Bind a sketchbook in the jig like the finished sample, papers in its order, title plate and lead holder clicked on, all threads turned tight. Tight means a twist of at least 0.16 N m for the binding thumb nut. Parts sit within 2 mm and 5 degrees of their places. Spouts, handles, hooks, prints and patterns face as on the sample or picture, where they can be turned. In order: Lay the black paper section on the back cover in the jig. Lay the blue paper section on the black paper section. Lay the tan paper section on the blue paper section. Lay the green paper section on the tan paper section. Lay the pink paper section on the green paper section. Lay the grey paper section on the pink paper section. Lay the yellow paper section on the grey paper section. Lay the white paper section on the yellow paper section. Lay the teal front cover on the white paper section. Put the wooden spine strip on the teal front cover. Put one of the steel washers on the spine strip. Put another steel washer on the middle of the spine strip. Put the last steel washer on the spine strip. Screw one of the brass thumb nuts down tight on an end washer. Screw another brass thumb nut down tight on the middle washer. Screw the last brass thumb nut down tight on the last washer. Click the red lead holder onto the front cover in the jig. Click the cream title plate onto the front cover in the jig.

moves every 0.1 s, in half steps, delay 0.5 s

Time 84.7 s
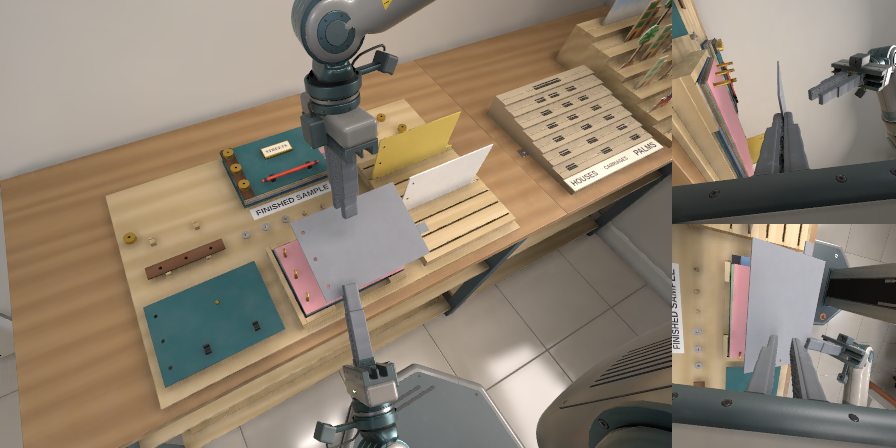C557 R510624334512597480546477414018e576523371 L514647314477478595511403480002e459629214

hold
hold
hold
R516498518 L498498496
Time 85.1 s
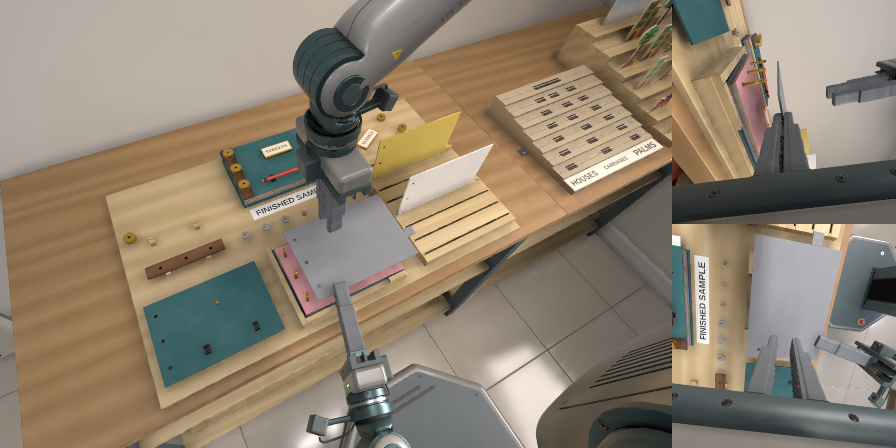C557 R506630334502600498548498412018e570518365 L511653316476498597501400498002e456626214

R531498538 L492500494
R555498572 L485502490500502500500
R574498597e581494559 L480502487
R585498614e596494566 L478502485
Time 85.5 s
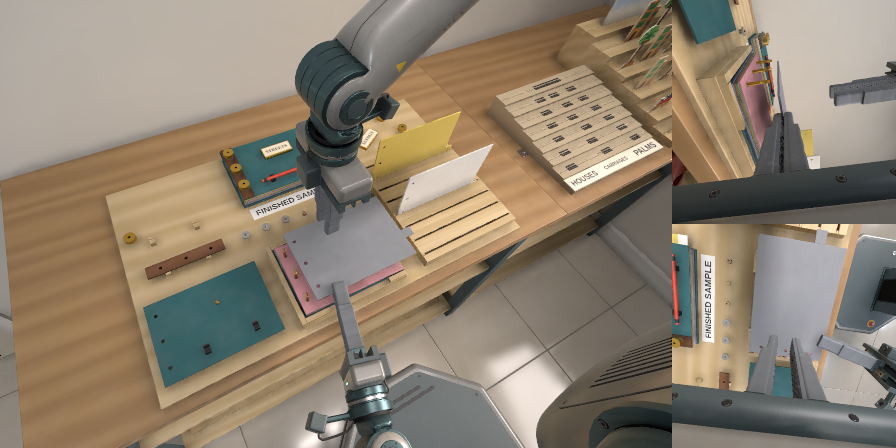C557 R505631334500600500548500412018e570518364 L511653316476500597500400500002e456626214

R591498621e606494566 L482502488
R592498625e608500563 L489502491
R592498625e609504559 L494504495
R594498626e610508554 L500508497
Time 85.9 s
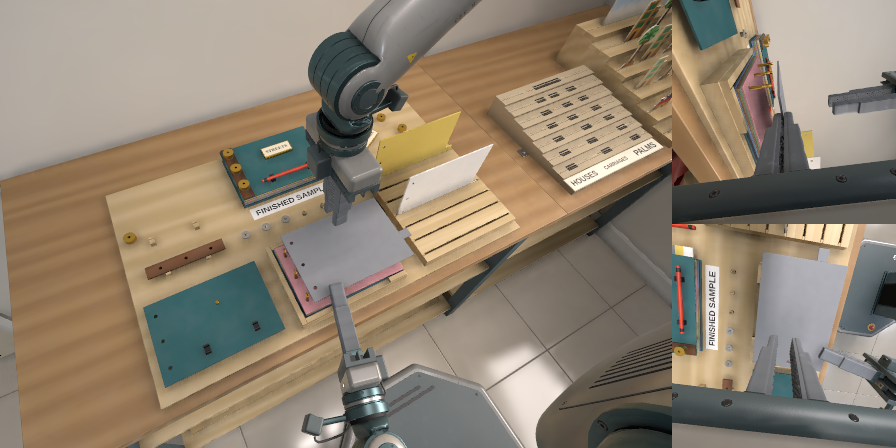C557 R511631342500600500548500412018e577517370 L509654315477500597500400500002e455624212

R594498623e611510550 L501512498
R595498624e617528552 L501512498
R592500625e621540550 L501512498
R594500626 L503508500
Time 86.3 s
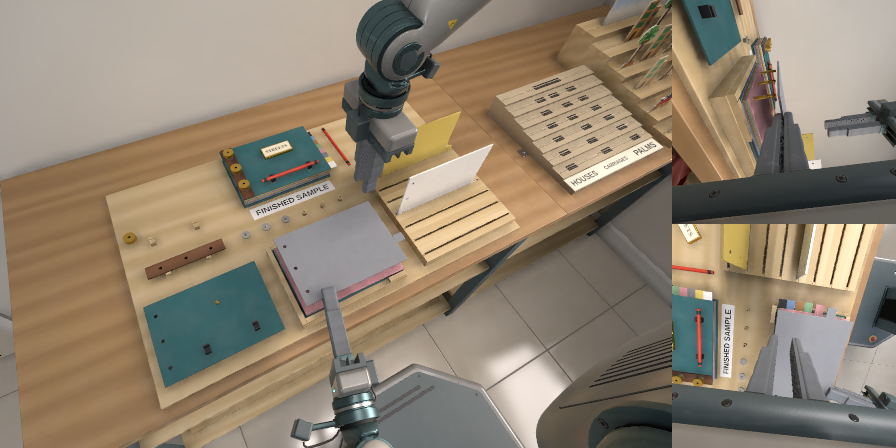C557 R525631361500600500548500412018e593516380 L506654314477500597500400500002e453622211

R592500622
R580498608
R566498584e570528518 L501500498
R542500554
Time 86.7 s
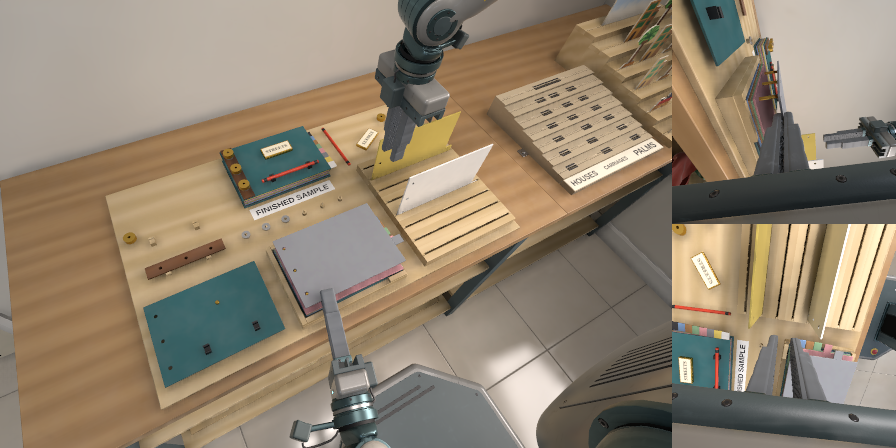C557 R539631380500600500548500412018e611519387 L506656314477500597500400500002e454623211

R524500527
hold
hold
hold
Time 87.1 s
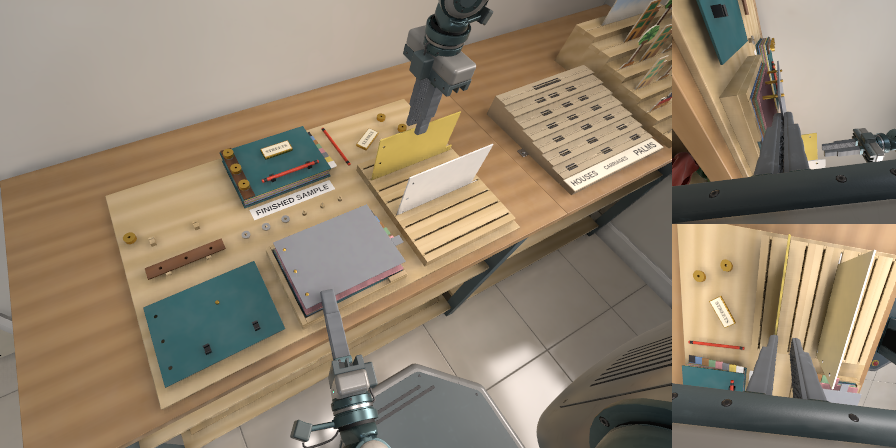C557 R551631397500600500548500412018e627524392 L506657314477500597500400500002e454623211

hold
R501512498 L503500500497500498500
R501528498 L503504500491500495500
R501550498 L503508500488498493500
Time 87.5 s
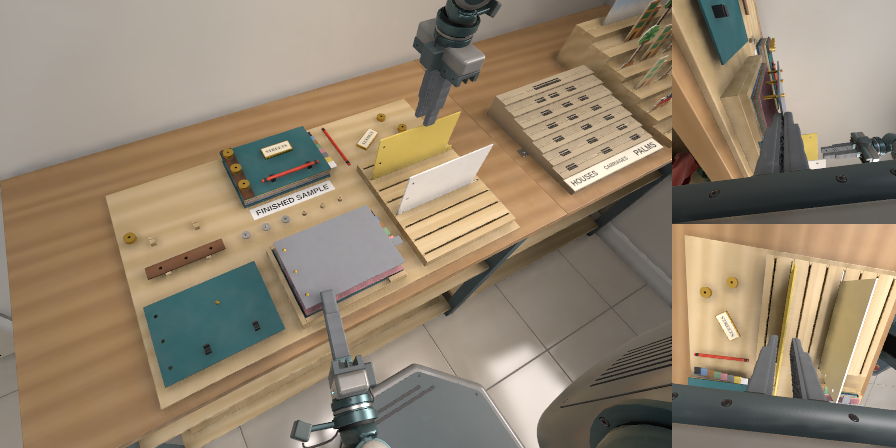C557 R554631401500600500548500412018e630526393 L506657314477500597500400500002e454623211

R501560498500502503500 L501508498486498492500
R501552498 L501506498
R501534498 L503502500494500498510
R501516498500500500500 L503500500498500499506
hold
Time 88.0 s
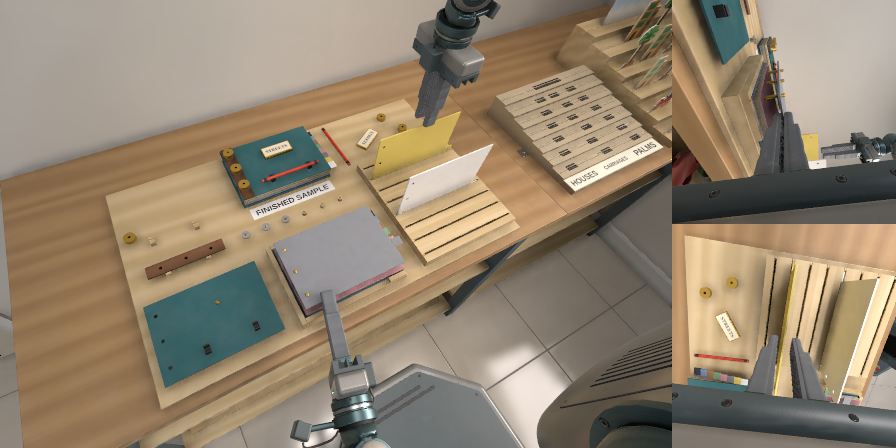C557 R554633401500600500548500412018e629528393 L506658314477503597499400503002e453623211

hold
hold
hold
R502498497500500500482
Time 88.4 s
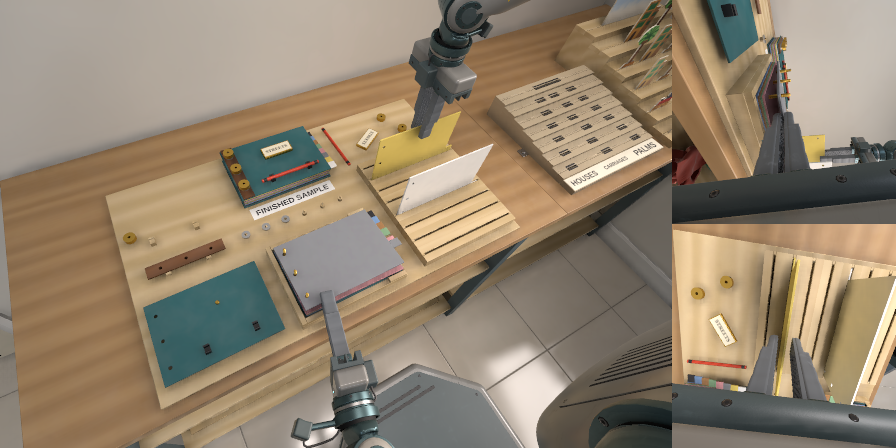C557 R554641401499600500548500412018e628532394 L506659314476509597496400508008e453622211

hold
hold
hold
R503498500
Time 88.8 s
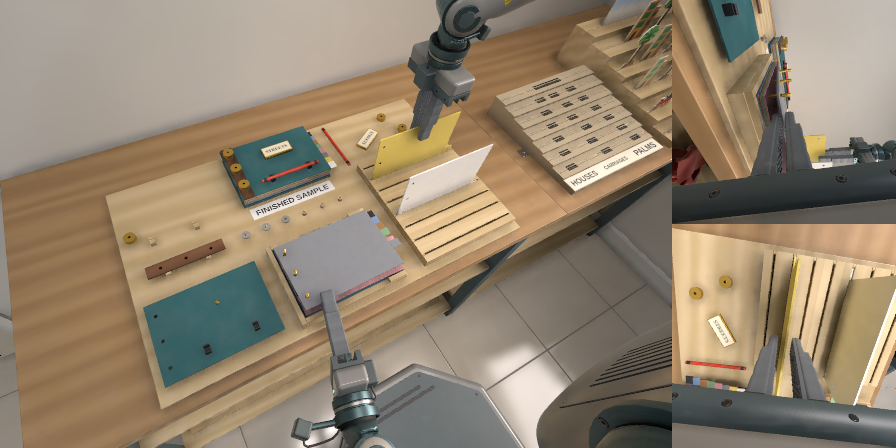C557 R554642401500600500548500412018e628532394 L506659314476509597495400508006e453622211

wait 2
R501474498 L502498497
R501448498 L507498495
R501406498 L512498489
R502376497e522432485 L518498484
R502354497e525420479 L521498481
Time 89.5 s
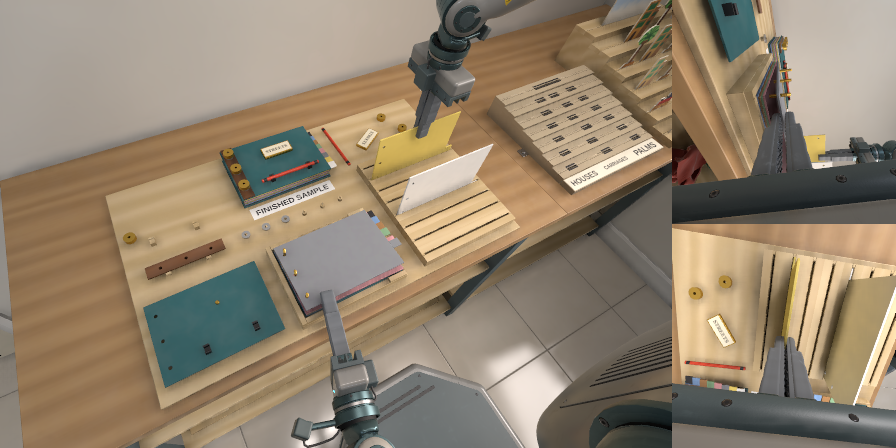C557 R554642401500600500548500412002e628532394 L506659314476509597495400508006e453622211

R502346497e524418476 L523498480
R501350493498500499500e517426475 L522496482503500502500
R495362481494500498500e506436477 L520490485506500505500
R481402447486500492500 L518478487518500512500
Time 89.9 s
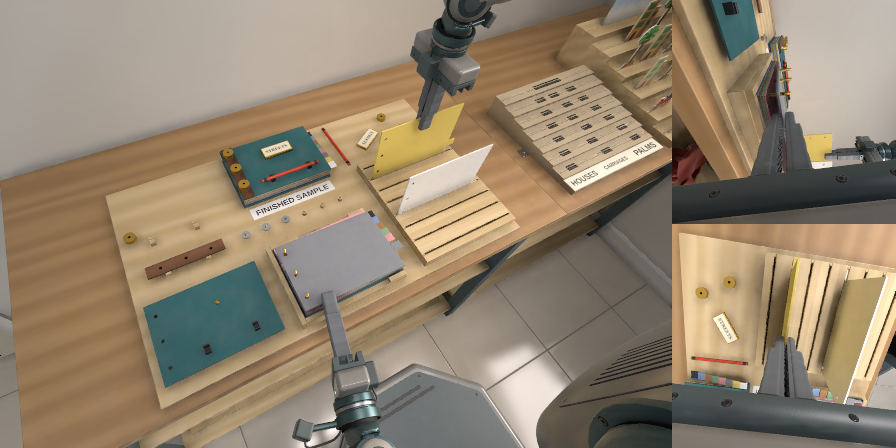C557 R554631401500600500548500412002e631526393 L507659313476509597495400508006e454623210

R464444410476500486500 L518464487529500518514e515518507
R452484377465500480500 L520452485539500521500
R443504360459500478500 L521446486544502525500
R439514352457500476500 L522444485547502525500
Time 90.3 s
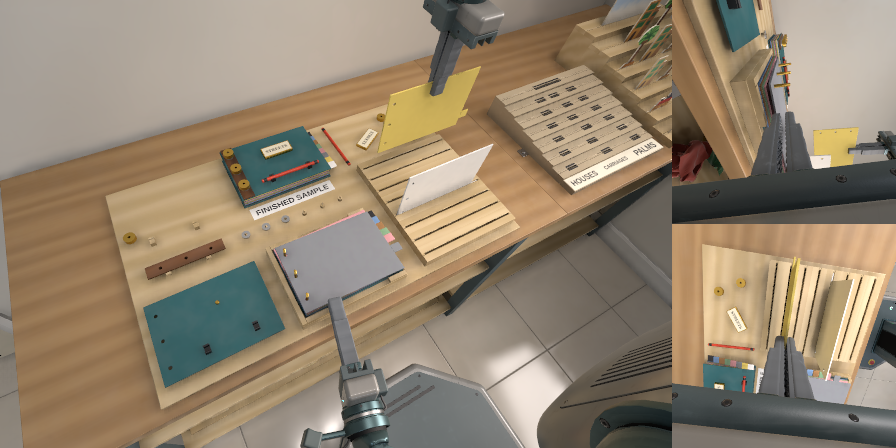C557 R554608400500600500548500412002e634514389 L510659310476508597496400507006e456624209

R439514349457500476500e381546489 L525444484547500527500
R438516346457500476500e379552485 L527442483548500526500
R438514346455500477500e381562482 L526442480548500526500
R438514346455500477500e382568478 L526444480548500526500
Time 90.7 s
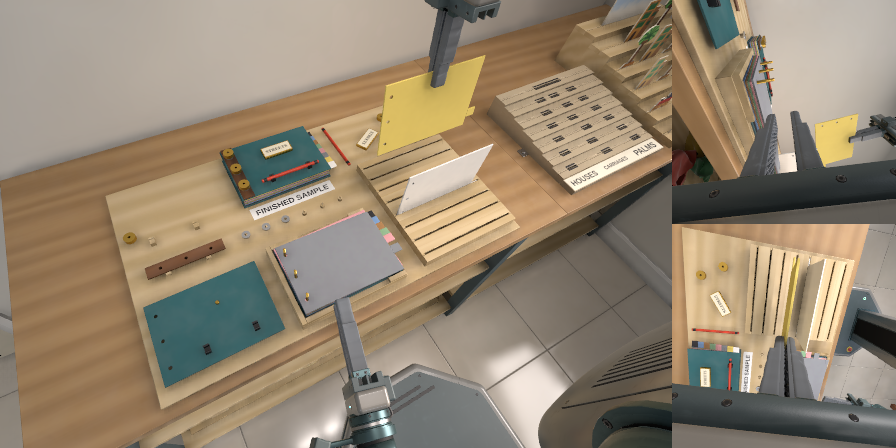C557 R547602385509598485547482413002e623513387 L513653308476489597506401490020e458628210

R440514350456500478500 L526446480547500527500
R441512356458500479500 L528448481546500526500
R448510369462500480500 L525450482543500524500
R463506402471500485500 L520460488532500518500
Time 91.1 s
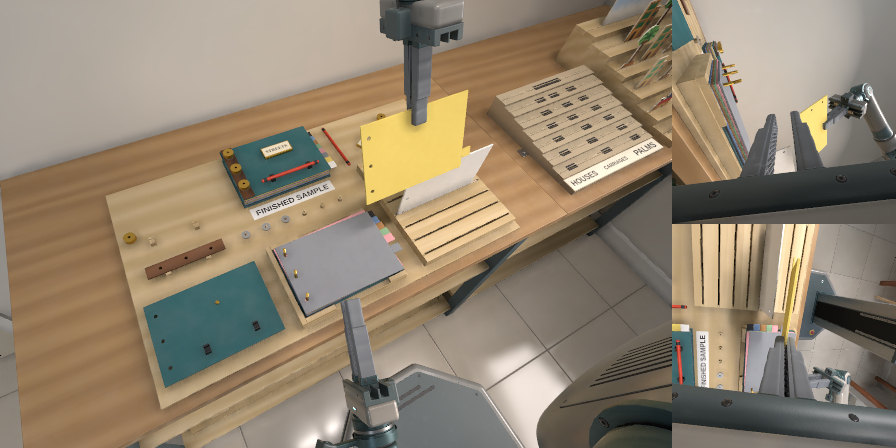C557 R537605362521591463543458420002e605520386 L516644306480462590519408466020e462631212

R477502439482500491500 L514468498521500512500
R491500470 L506466518e490496525
L502460532
L500460536
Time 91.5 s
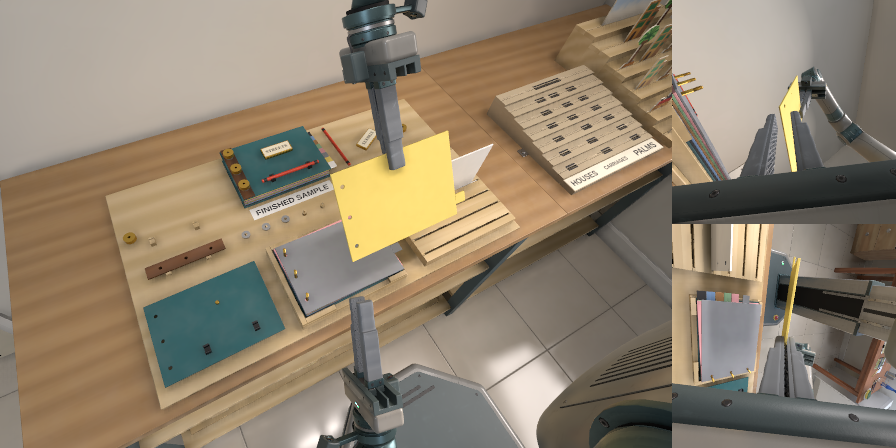C557 R528607340531577444537436432002e589531382 L520636303487439578530422445020e465634216

L499470527
L498482516
hold
hold
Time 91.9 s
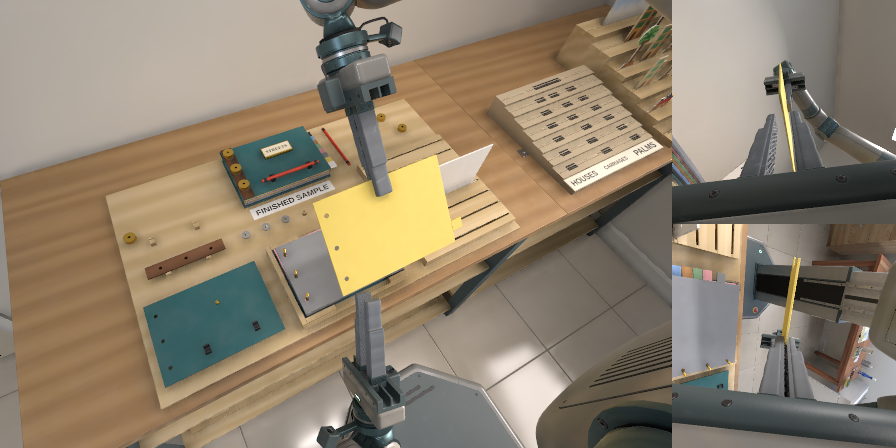C557 R524608333534571438534430438002e583536380 L521631304490432572534429438020e464635220

hold
L503498500500500500480
hold
hold
